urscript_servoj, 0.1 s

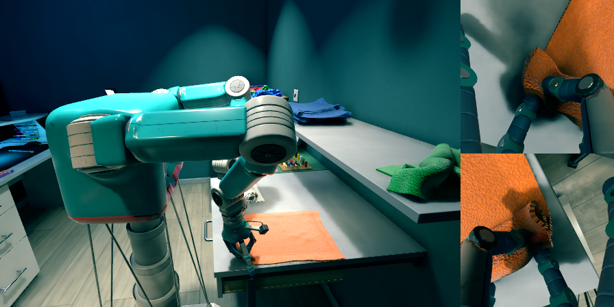R joints 96 33 -125 124 53 -49 -71, 322 -145 771, 16 1 -99, -95 -29 -15, 4, tips 0 -16 122, 76 0 122, 0 1 124, -75 0 122. L joints 104 16 -125 116 -116 44 116, 320 71 771, 16 1 -99, 96 -25 15, 2, tips 0 15 121, 82 0 120, 0 0 122, -82 0 119. Torso joints 434. Base. Camera 276 -725 1298, 4 94 -33, 100 -5 -3
servoj([1.6742, 0.5741, -2.1732, 2.1707, 0.9320, -0.8616, -1.2455]) # right
rq_move(247) # right
set_thumb([0.000, -0.016, 0.122]) # right
set_index([0.076, 0.000, 0.122]) # right
set_middle([0.000, 0.001, 0.124]) # right
set_ring([-0.075, 0.000, 0.122]) # right
servoj([1.8112, 0.2846, -2.1767, 2.0172, -2.0205, 0.7667, 2.0235]) # left
rq_move(251) # left
set_thumb([0.000, 0.015, 0.121]) # left
set_index([0.082, 0.000, 0.120]) # left
set_middle([0.000, 0.000, 0.122]) # left
set_ring([-0.082, 0.000, 0.119]) # left
set_torso([0.434])
set_base([0.000, 0.000, 0.0000])

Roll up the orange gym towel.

servoj([1.7156, 0.5802, -2.1842, 2.1428, 1.0840, -0.7844, -1.3614]) # right
rq_move(255) # right
set_thumb([0.000, 0.010, 0.104]) # right
set_middle([0.000, -0.036, 0.084]) # right
servoj([1.8298, 0.3073, -2.1739, 1.9965, -1.8829, 0.7077, 1.8913]) # left
rq_move(255) # left
set_thumb([0.000, -0.011, 0.103]) # left
set_index([0.085, 0.000, 0.118]) # left
set_middle([0.000, 0.034, 0.085]) # left
set_ring([-0.085, 0.000, 0.117]) # left
